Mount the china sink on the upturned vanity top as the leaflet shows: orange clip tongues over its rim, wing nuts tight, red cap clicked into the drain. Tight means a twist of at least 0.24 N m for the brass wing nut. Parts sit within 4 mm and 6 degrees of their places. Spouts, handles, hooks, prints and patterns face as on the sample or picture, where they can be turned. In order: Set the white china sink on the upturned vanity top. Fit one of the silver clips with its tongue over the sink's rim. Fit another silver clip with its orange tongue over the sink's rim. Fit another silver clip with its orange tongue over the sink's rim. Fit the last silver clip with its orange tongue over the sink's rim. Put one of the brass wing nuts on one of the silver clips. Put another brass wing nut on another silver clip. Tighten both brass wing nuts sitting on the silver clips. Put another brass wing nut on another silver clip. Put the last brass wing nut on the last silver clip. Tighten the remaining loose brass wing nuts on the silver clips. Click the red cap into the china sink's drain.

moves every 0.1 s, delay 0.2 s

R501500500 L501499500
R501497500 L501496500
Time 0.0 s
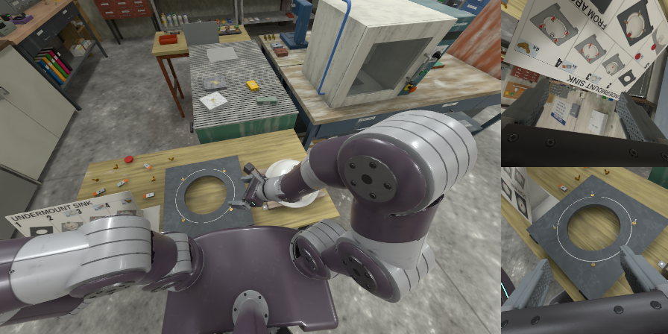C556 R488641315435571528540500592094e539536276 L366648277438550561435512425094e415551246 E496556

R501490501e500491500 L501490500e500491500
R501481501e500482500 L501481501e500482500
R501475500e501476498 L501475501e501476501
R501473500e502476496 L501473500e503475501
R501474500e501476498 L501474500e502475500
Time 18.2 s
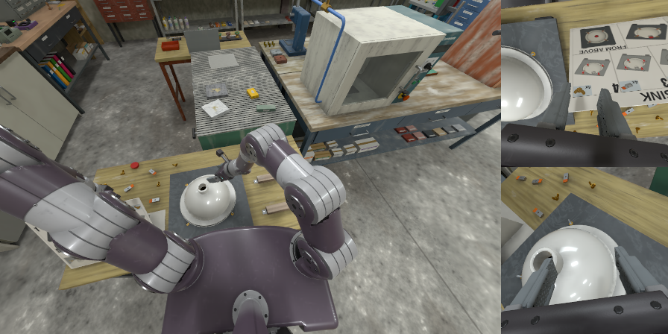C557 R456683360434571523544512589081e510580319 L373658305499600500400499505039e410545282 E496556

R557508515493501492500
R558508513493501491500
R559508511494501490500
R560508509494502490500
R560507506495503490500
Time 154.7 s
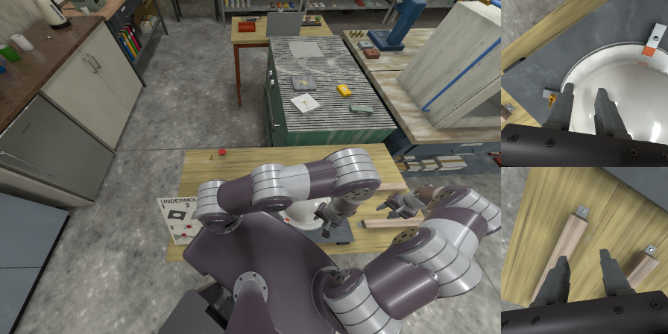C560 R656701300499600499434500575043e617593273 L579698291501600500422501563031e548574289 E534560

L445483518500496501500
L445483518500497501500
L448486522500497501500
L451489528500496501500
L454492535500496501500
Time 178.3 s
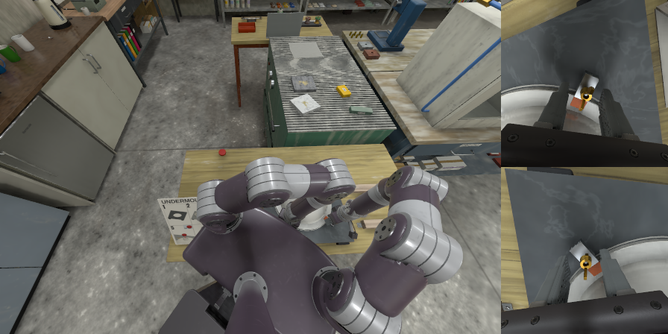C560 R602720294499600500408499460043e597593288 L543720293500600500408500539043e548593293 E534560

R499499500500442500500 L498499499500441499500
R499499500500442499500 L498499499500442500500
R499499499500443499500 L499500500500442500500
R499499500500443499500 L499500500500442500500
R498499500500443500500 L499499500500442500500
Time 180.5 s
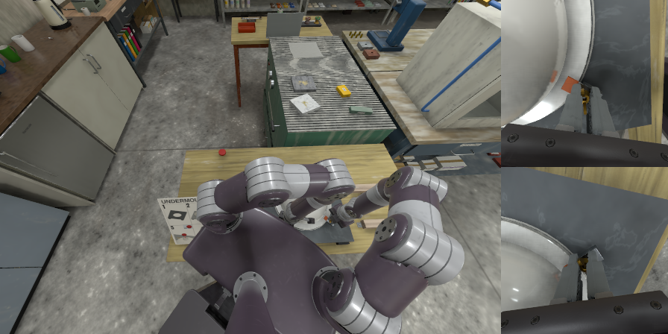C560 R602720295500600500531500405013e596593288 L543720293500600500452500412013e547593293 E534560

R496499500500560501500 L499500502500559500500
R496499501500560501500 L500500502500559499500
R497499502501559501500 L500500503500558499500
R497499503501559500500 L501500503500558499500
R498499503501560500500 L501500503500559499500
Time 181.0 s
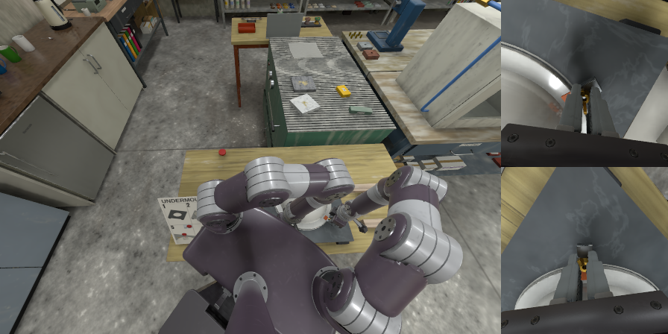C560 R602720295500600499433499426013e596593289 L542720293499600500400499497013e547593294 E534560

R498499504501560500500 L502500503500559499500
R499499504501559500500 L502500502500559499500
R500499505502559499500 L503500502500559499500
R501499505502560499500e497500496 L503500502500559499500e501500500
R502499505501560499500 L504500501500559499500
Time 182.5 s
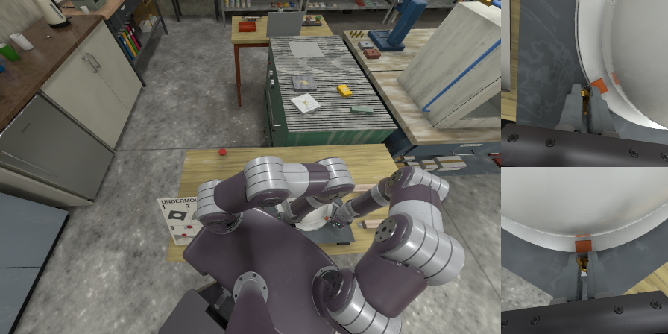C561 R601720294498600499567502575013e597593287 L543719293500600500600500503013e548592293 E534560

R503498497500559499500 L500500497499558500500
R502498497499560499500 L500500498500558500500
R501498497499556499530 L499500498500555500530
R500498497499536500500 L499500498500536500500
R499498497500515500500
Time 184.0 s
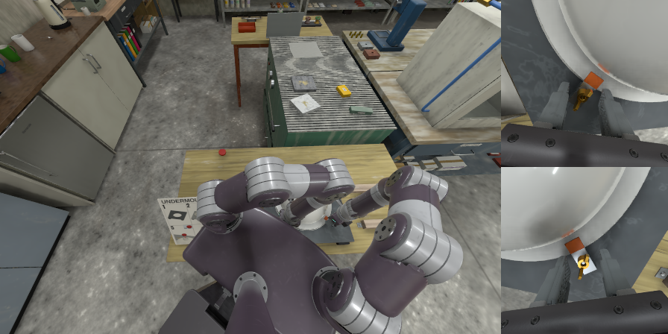C560 R602720294499600499581501559043e597593288 L543720293500600500598500482043e548593293 E534560

R499499499500443500500 L499499500500441500500
R498499499500442500500 L499499499500441500500
R498499499500442499500 L499500500500442500500
R499499500500442499500 L498499500500442500500
R499499499500443500500 L498499500500442500500e502500502
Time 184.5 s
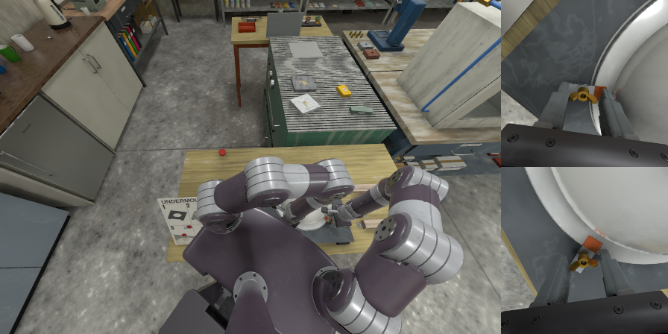C560 R602720294499600499490501599043e597593288 L543720293500600500565500576043e547593293 E534560

R499499499500443500500e500500498 L499499499500442500500
R499499499500442500500 L499500499500442500500
R499500500500442500500 L498500499500442499500
R499499500500442500500 L499499500500441499500
R498499500500442499500 L499499500500441500500
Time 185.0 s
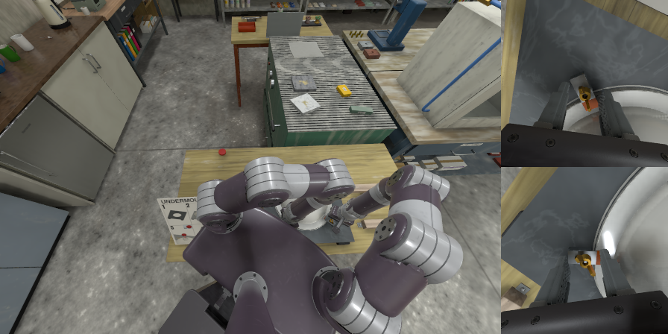C560 R602720294499600500409500541043e597592288 L543720293500600500467499594043e547593293 E534560

R498499500500443499500 L499499500500442500500e502500502
R499499500500443499500 L499499500500442500500
R499499499500442500500 L499500500500442499500
R499499499499442500500 L499500500500442499500
R499499500500443499500 L499499499500442499500
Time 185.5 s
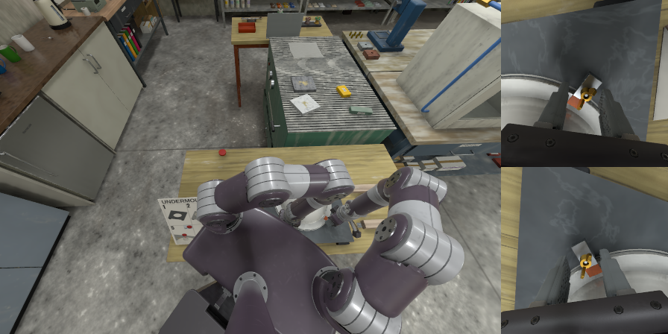C560 R602721295500600500413500450043e596594287 L543721293500600500404499529043e548593293 E534560

R499499500500443499500 L499499499500441500500
R499499500500442500500 L499499500500442500500
R499499499500442500500 L499499500500442500500
R499499500500443500500 L499500500500442499500
R499499500500447499500 L498500499500445499500
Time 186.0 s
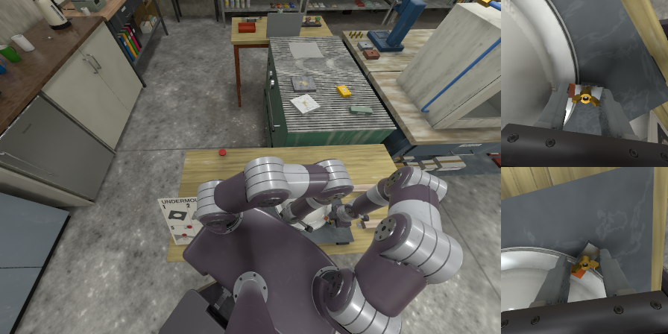C560 R602721294500600499500499400043e597594288 L543721293500600500427500431043e547593293 E534560

R499499500500465499500 L498499499500465500500
L498499500500486500500
hold
R498499499500501500460 L499500500500500500460
R498499499500501500460 L499499499500500500460
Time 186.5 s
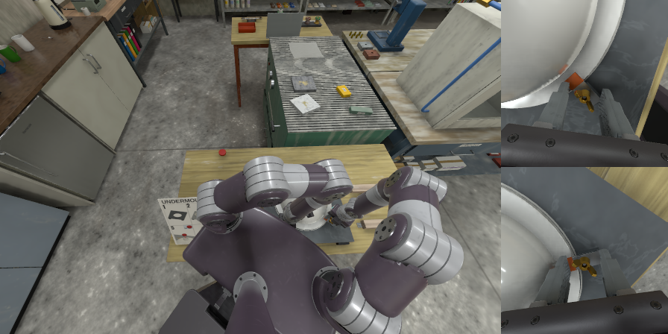C560 R602721294500600500567500426043e596594288 L543721293500600500492500400043e547593293 E534560

R499499499500500500471 L499499499500500500460
R499499499
hold
hold
hold
R499499499500524500500 L499499500500524500500
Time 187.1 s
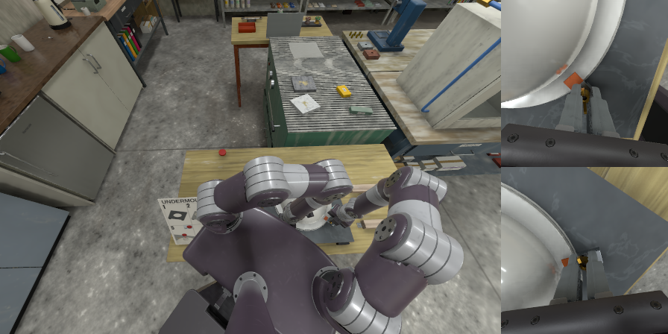C560 R602721295500600500567500425013e597594288 L543721293500600500492500400013e547593293 E534560

R499499499500547500500 L499499500500547500500
R499499499500557500500 L499499500500557500500
R498499500500558500500 L499499501500558500500
R498499500501558500500 L500499501500559500500
R498499500501558500500 L500499501500559500500
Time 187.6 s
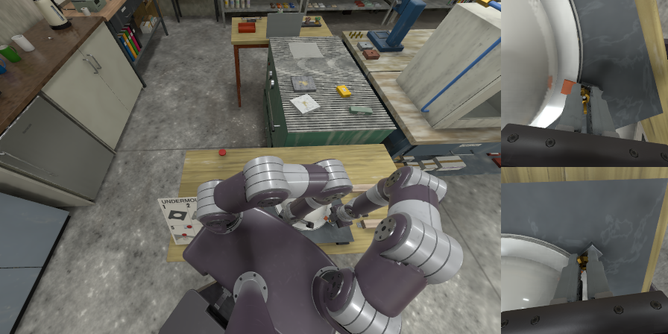C560 R602721295500600499509499400013e597594288 L543721293500600500435500424013e547594293 E534560

R498499501500558500500 L500499501500558499500
R498499501500558501500 L501499502500558499500
R499499502501557500500 L501499502500559499500
R499499502501557500500 L501499502500559499500
R499499502501558500500 L502499502500558499500
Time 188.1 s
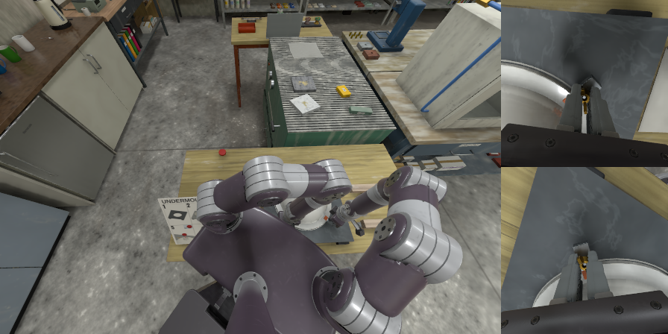C560 R602721294499600499418499443013e597594289 L543721293499600500402499518013e546594294 E534560

R500499503501558500500 L502499501500558499500
R500499503501558500500 L502499501500559499500e503499500
R501499503501558500500 L502499501500559499500
R501499503501558499500e499499500 L503499501500558499500
R501499503501558499500 L503499501500559499500
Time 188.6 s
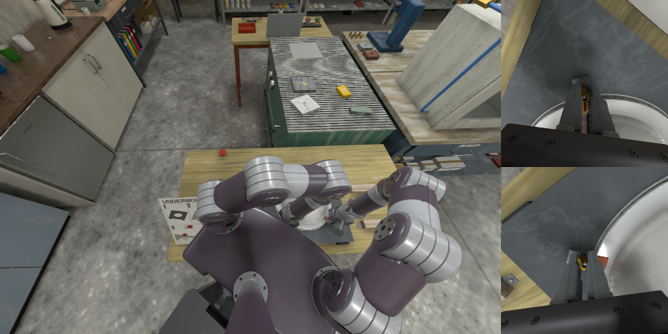C560 R602722294499600499409500542013e598595289 L543722293499600500467500594013e547595294 E534560

R502499502501558499500 L503499500500559499500
R502499502501557499500 L503498500500558499500
R502499502501557499500e501500501 L503498499500558499500
R503499501500558499500 L502498499500559499500
R503499501500558499500 L502498499499559500500
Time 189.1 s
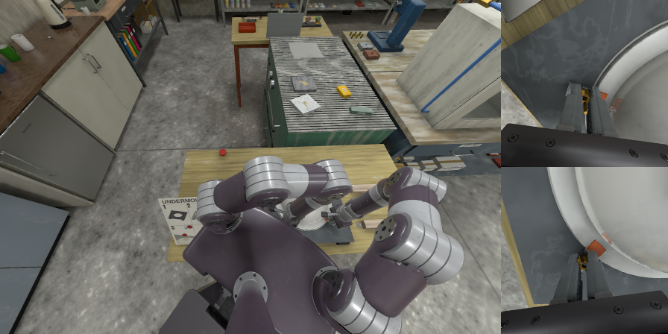C560 R602721294499600499490501600013e597594288 L543721293500600501565500576013e547594293 E534560

R503499500501558499500 L502498499499558500500
R502499500501558499500 L502498499500558500500e503499501
R502499499500558499500 L501498498500559500500
R502499499500557500500 L501498498500559500500
R502499499500558500500 L501498498499558500500
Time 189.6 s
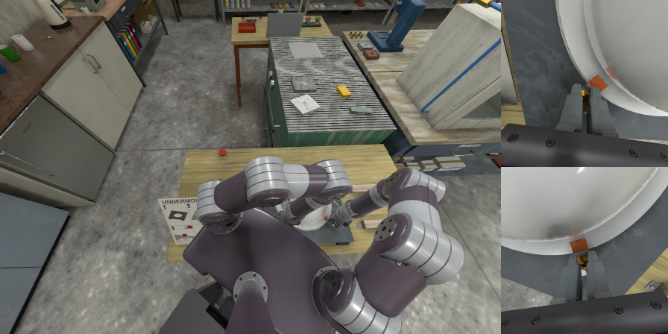C560 R602722294499600500582501558013e597595287 L543722293500600501598500482013e547595293 E534560

R501499499500558500500 L500498499499558500500
R501499499500554500530 L500498499500555500530
R500499498500534500500 L500498499500536500500
R499500499500513500500
hold
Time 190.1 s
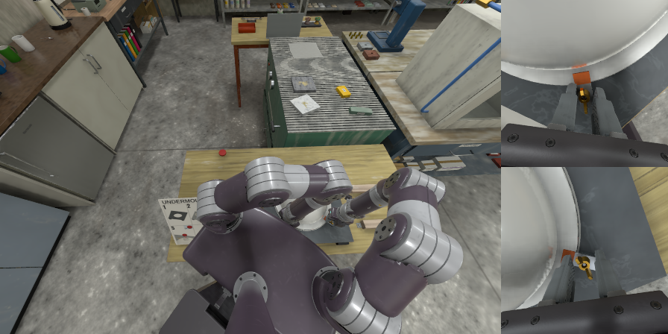C560 R602722295499600500593501463042e597595288 L543722293500600500538500408039e547595293 E534560

R498499500500496500500 L498499500500496500500
R498499499500476499500 L498499500500477500500
R499499499500455499500 L499500500500455500500
R499499499500444500500 L499500499500444500500
R499499499500442500500 L499499499500442500500
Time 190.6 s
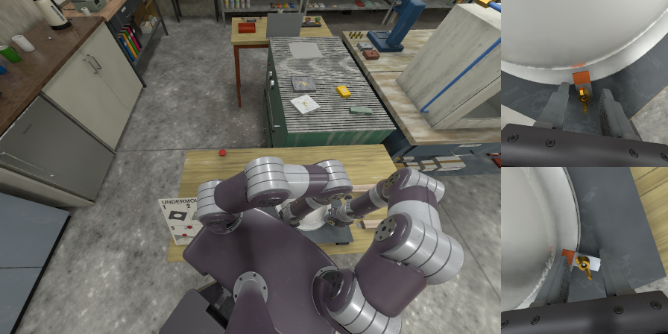C560 R602722294500600500598500479043e596595287 L543722293500600500553500415043e547594293 E534560

R499499500500442500500 L499499500500441500500
R499499500500442499500 L499499500500441500500
R498499499500442499500 L498500500500442500500
R498499499500442499500 L499499499501442500500
R499499500500442500500 L499499499500442500500
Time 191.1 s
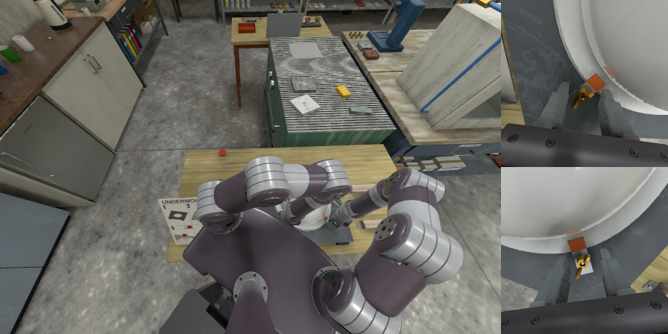C560 R602722294500600500567500574043e597595287 L543722293500600500600500503043e547594293 E534560

R499499499499443500500 L499499500500442500500
R499499499500443500500 L498500500500442500500
R498499500500442500500 L499500500500441500500
R499499500500442500500 L499499499500441500500
R499499499500442499500 L499499500500442500500
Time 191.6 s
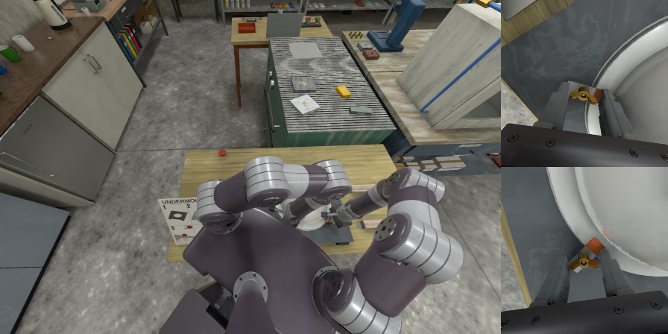C560 R602722294499600500469500595043e596595287 L543722293500600500548500588043e546594293 E534560

R499499499500443500500 L499499500500442500500
R498499499500443500500 L499499500500442500500
R499499500500443500500 L499499500500442499500
R499499500500442500500 L499500500500442499500
R499499500500442499500 L498500499500441500500
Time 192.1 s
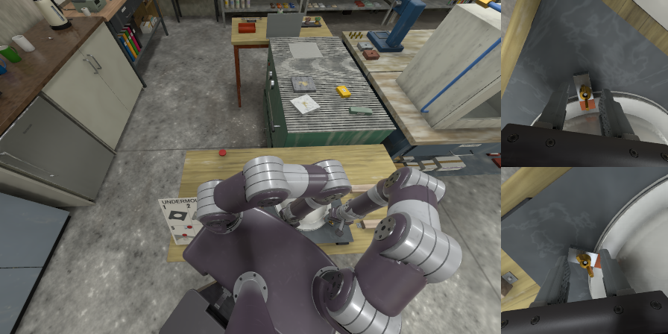C560 R602722294499600500402499521043e597595288 L543722293500600500448500585043e546594293 E534560

R499499500500442499500 L498499499500441500500
R499499500500442499500 L499499500500442500500
R499499499500443500500 L500499500500442500500
R499499500500443500500 L500500500500442500500
R499499500500442499500 L499499500500442499500
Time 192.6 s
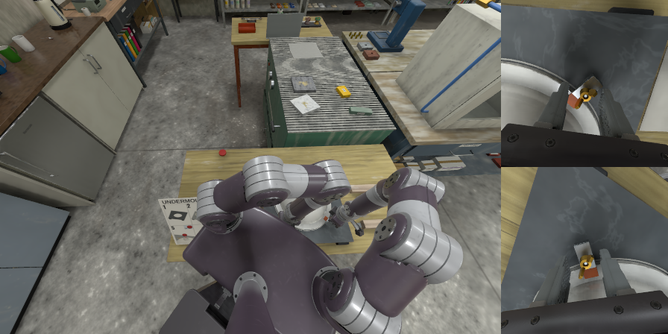C560 R602722294500600500433500426043e597595288 L543722293500600500400500498043e546594293 E534560

R499499499500442499500 L498499500500442499500
R499499500500443499500 L498499499500441500500
R498499500500443500500 L499500499500441500500
R499499500500446500500 L499500500500446500500
R499499499500465500500 L499499500500465500500
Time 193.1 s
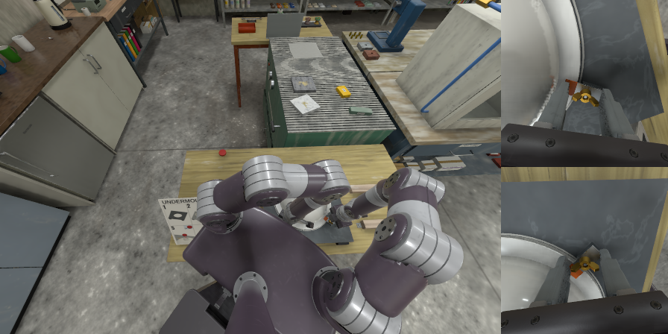C560 R602722294500600500530500405043e597595287 L543722293500600500452500412043e546594293 E534560

hold
L498499499
R499499500500501499460 L498500499500500500460
R499499500500501500460 L498500500500500500460
R499499499500500500471 L499499500500500500462
